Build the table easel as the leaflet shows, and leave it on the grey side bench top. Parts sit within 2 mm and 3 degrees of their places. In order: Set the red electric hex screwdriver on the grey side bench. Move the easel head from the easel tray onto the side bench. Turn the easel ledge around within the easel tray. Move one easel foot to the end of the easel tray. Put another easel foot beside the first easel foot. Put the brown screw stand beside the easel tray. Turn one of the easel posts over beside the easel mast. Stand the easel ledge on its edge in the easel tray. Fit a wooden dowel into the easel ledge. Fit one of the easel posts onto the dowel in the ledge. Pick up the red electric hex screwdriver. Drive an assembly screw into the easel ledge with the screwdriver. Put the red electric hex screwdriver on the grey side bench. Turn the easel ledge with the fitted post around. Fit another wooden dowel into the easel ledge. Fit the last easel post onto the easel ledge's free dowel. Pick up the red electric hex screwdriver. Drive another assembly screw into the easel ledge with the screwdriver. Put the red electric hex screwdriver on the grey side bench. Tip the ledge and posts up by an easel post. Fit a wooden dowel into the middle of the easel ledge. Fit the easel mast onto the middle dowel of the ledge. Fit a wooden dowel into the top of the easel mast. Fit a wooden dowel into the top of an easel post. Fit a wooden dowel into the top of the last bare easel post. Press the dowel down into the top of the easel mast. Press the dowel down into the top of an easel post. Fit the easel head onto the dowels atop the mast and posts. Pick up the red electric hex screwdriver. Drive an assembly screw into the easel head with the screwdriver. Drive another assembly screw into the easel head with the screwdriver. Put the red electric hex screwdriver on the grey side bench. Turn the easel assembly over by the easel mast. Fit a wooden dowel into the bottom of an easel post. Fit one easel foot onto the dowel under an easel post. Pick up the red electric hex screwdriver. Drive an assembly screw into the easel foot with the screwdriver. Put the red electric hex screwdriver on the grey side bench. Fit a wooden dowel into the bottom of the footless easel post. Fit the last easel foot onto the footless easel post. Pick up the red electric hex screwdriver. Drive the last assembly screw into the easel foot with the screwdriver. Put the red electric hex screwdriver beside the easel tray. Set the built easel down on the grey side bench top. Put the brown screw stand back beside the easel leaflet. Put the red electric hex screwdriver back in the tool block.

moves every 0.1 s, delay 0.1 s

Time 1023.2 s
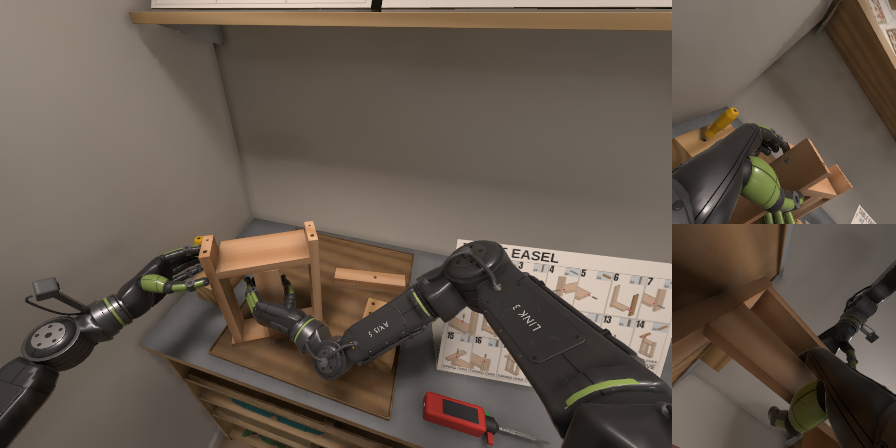C538 R461622351478486597402501478035t515519624i521571625m504567625r487565622l472590609e556581318 L437596339598500521521501402077t515498625i521407626m504406625r488405622l473404607e383606231 E487538

L505499500t501502500
hold
hold
Lt500494500i500504500m500504500r500504500l500502501
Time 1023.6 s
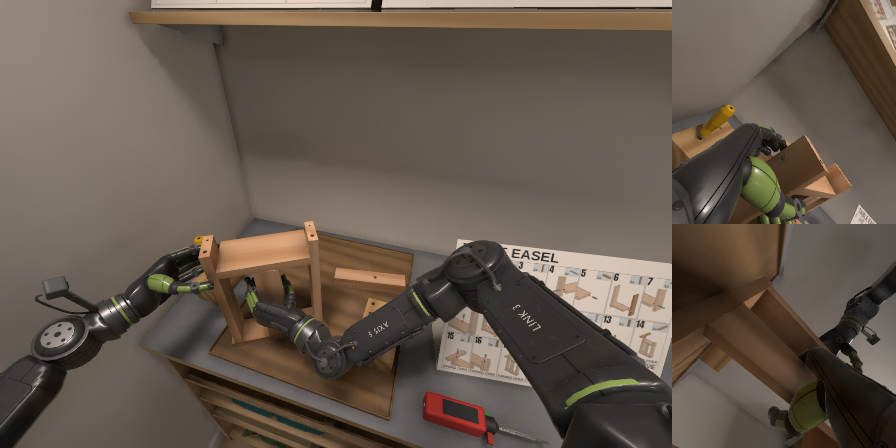C538 R461622351478486597402501478035t515519624i521571625m504567625r487565622l472590609e556581318 L439596340598500521521501402080t515501624i521406626m504406625r488405622l473404607e383607232 E487538

Lm500505500
Lt500494500i500504500m500505500r500504500l500503501
Lt500494500i500505500m500505500r500505500l500504502
Lt500494500m500505500
Lt500495500i500505500m500505500r500505500l500508501
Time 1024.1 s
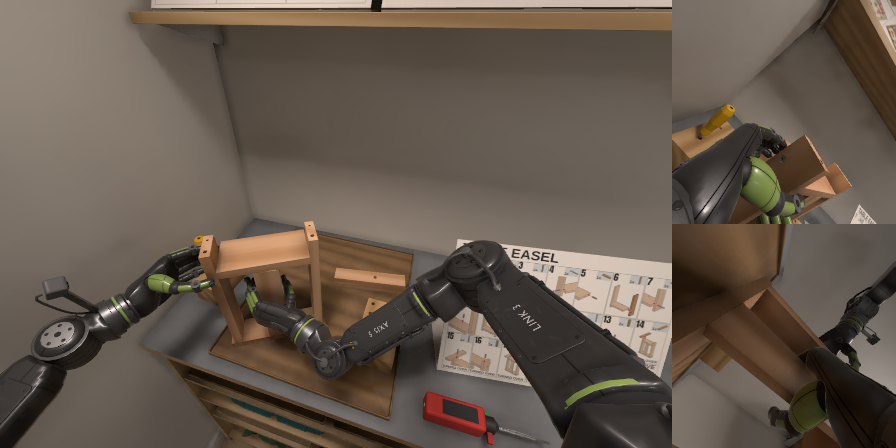C538 R461622351478486597402501478035t515519624i521571625m504567625r487565622l472590609e556581318 L439596340598500521521501402065t515493624i521412625m504413625r488412622l473408608e383607232 E487538

Lt500495500i500505500m500505500r500505500l499505500
Lt500495500i500505500m500505500r500505500
Lt500501500i500505500m500501500r500505500
Lt500492500i500503500m500502500r500505500l500504500
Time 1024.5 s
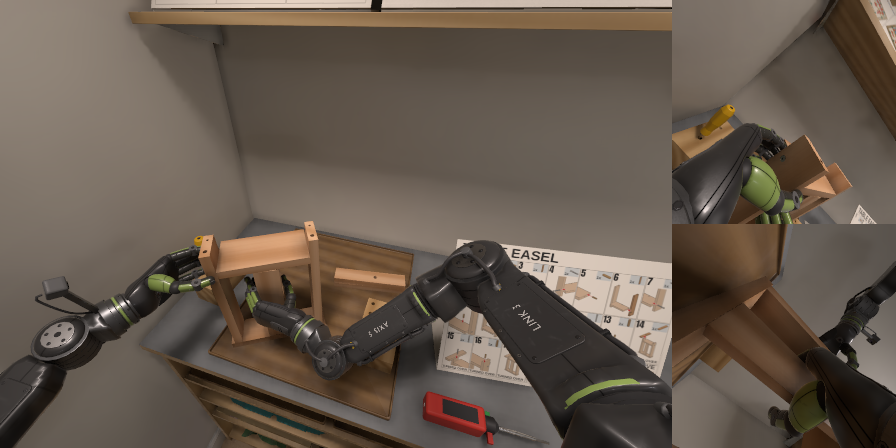C538 R461622351478486597402501478035t515519624i521571625m504567625r487565622l472590609e556581318 L439596340598500521521501402057t515490624i521417626m504417626r488417622l472415609e383607232 E487538

Lt502471495i500513498m500507498r500503499
Lt504452486i499523496m500513497r500505499l500504500
Lt505448480i499527494m500515496r500507499
Lt505447479i499530493m501518496l500502500
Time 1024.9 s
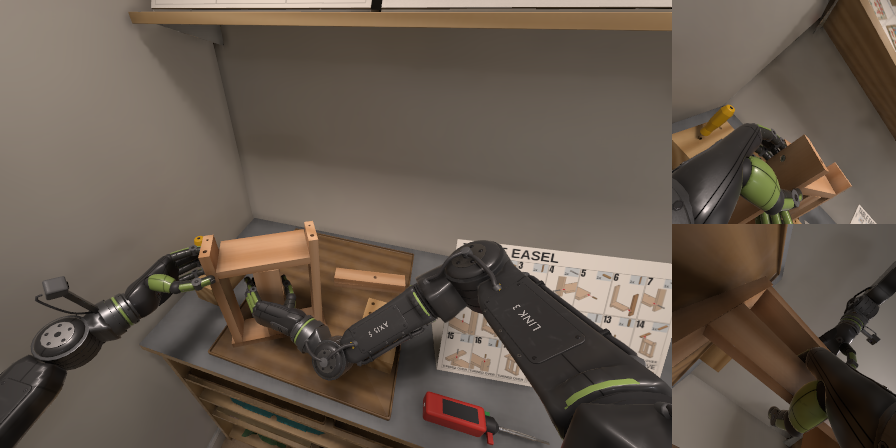C538 R461622351478486597402501478035t515519624i521571625m504567625r487565622l472590609e556581318 L439596340598500521521501402053t515486624i521418625m504418625r487418621l473420609e383607232 E487538

Lm501518496l500503500
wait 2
R502499498i500501500
R502499497t500495501i500506501m500506501r500506501l500502499
R502500496t500486501i500516501m500519501r500515502l500505498
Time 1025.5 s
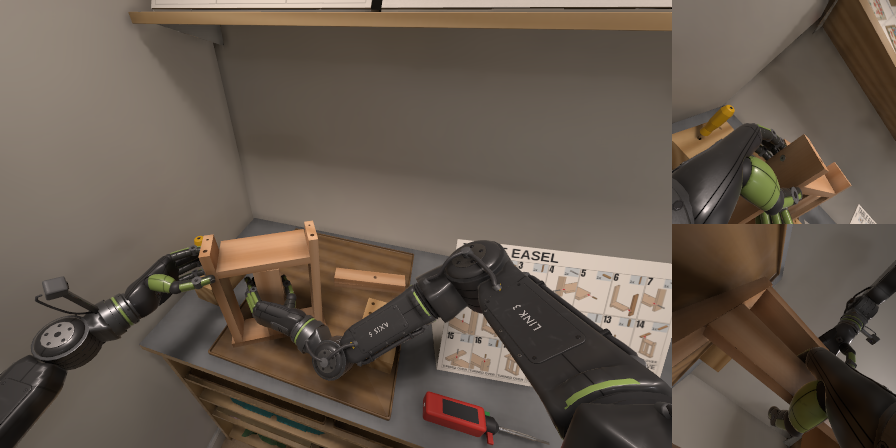C538 R461622351478486597402501478037t515518624i521573626m504568625r487566622l472590609e556581318 L439596340598500521521501402053t516486624i521418625m504418625r487418622l473423609e383607232 E487538

R502500496t500497500i500505500m500510500r500511500l500494501
Rt500490499i500511499m500515499r500515499l500502499
Rt500486499i500514499m500516499r500518499l500506498
Rt500486500r500518499l500510496
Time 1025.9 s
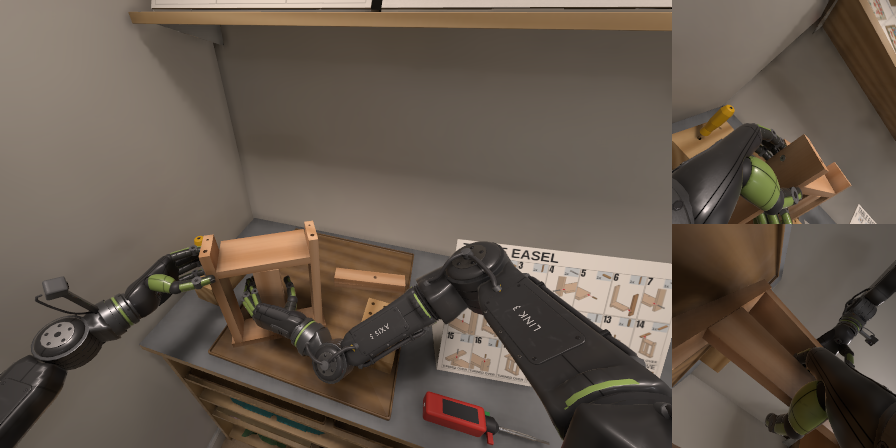C538 R461622350478486597402501478070t515504624i521590626m504589625r487587622l473589609e557581318 L439596340598500521521501402053t516486624i521418625m504418625r487418622l473423609e384607232 E487538

Rl499510496
Rl499505498
hold
hold
